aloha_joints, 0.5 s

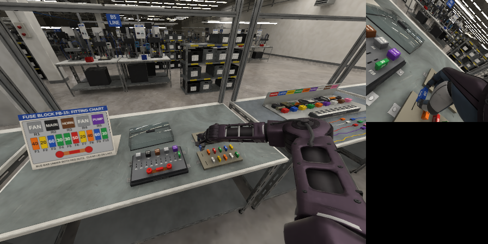R joints 97 51 -122 96 54 -41 67, 571 -239 90, 0 0 -100, 100 1 0, 13, tips 13 21 104, 14 57 105, 6 36 57, -8 33 51, -18 33 46. Torso joints 761. Base. Head -14 35. Camera 136 -26 599, 79 -20 -58, -25 -97 0
[1.701, 0.895, -2.134, 1.675, 0.936, -0.713, 1.171, 0.16, 0.013, 0.021, 0.104, 0.014, 0.057, 0.105, 0.006, 0.036, 0.057, -0.008, 0.033, 0.051, -0.018, 0.033, 0.046, 0.761, 0.000, 0.000, 0.000, -0.251, 0.619]

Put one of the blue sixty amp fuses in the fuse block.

[1.678, 0.626, -2.066, 1.698, 0.888, -0.905, 1.425, 0.00, 0.016, 0.048, 0.093, 0.017, 0.029, 0.093, 0.006, 0.038, 0.053, -0.008, 0.034, 0.048, -0.018, 0.034, 0.044, 0.763, 0.000, 0.000, 0.000, -0.253, 0.619]
